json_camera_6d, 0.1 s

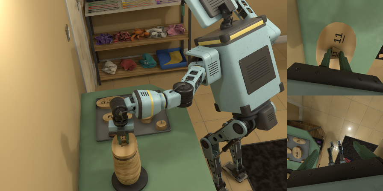R 308 -563 2209, 8 79 61, 79 -42 44, 110. L -93 216 1558, 7 79 61, 100 -8 -2, 25. Base. Camera 1395, -8 -79 -61
{"right": {"position": [0.308, -0.563, 2.209], "rotation": [-0.606, -0.451, 0.656, 0.792, -0.420, 0.443], "gripper": 0.110}, "left": {"position": [-0.093, 0.216, 1.558], "rotation": [-0.035, -0.608, 0.793, 0.997, -0.080, -0.018], "gripper": 0.025}, "base": [0.000, 0.000, 0.000]}

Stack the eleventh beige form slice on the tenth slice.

{"right": {"position": [0.307, -0.563, 2.208], "rotation": [-0.606, -0.451, 0.655, 0.792, -0.421, 0.442], "gripper": 0.110}, "left": {"position": [-0.094, 0.211, 1.552], "rotation": [-0.046, -0.636, 0.770, 0.996, -0.086, -0.011], "gripper": 0.000}, "base": [0.000, 0.000, 0.000]}
